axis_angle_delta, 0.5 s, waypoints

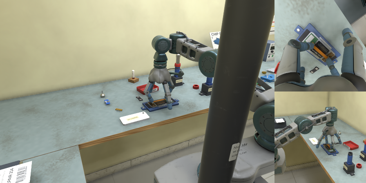R 516 11 40, 0 0 -100, -9 100 0, 62, tips 0 -40 156, 97 0 156, 0 42 156, -99 0 156. Base. Camera -247 356 465, 87 -26 -42, -30 -95 -3

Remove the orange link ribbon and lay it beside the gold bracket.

position: 4.8 11.2 1.2; rotation: 0.01 0.01 -1.00 30.5; gripper: 4.8; thumb: 0.0 3.3 -1.6; index: 0.0 0.0 0.0; middle: 0.0 -4.9 -2.8; ring: 0.0 0.0 0.0
base: 0.0 0.0 0.0
